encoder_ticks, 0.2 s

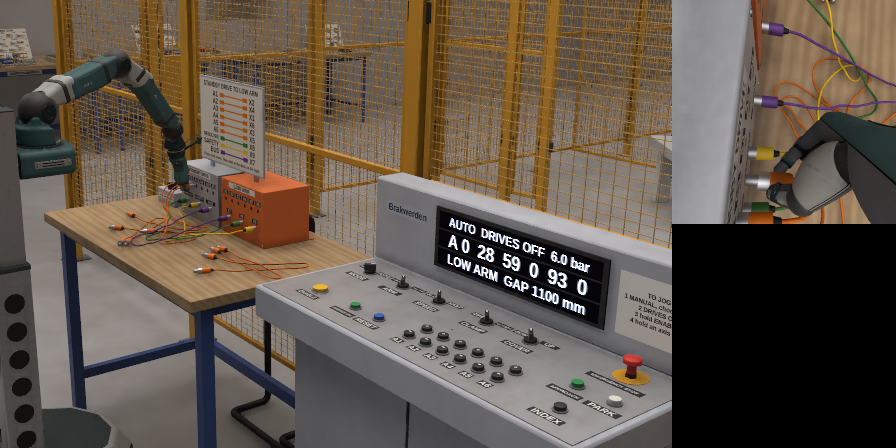R joints -18 64 77 29 145, 671 210 983, 48 52 -71, -38 -61 -70, 4, tips 12 33 123, 16 58 125, 6 45 63. Torso joints 867. Base. Camera -904 -2778 1824, 58 76 -28, 80 -60 2
1839,2781,2924,2383,3702,4,12,33,123,16,58,125,6,45,63,867,0,0,2048

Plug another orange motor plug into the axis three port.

1840,2780,2926,2383,3702,0,17,57,114,21,35,114,6,45,63,867,0,0,2048
